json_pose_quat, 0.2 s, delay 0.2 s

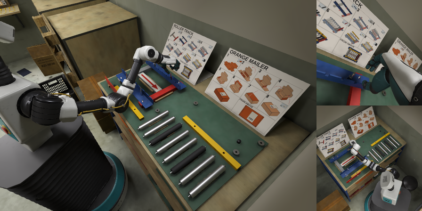R 686 -409 148, 18 -16 -97, 76 -61 24, 35, tips 15 22 124, 24 72 125, 7 71 125, -10 40 66, -21 39 60. Base. Camera -102 -780 757, 58 37 -73, 47 -88 -6
{"arm": {"position": [0.686, -0.409, 0.148], "rotation": [0.110, 0.896, 0.427, 0.049], "gripper": 0.035, "thumb": [0.015, 0.022, 0.124], "index": [0.024, 0.072, 0.125], "middle": [0.007, 0.071, 0.125], "ring": [-0.010, 0.040, 0.066], "little": [-0.021, 0.039, 0.060]}, "base": [0.000, 0.000, 0.000]}

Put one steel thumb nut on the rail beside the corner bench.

{"arm": {"position": [0.649, -0.498, 0.165], "rotation": [0.099, 0.915, 0.389, 0.043], "index": [0.024, 0.071, 0.125], "middle": [0.007, 0.072, 0.125]}}
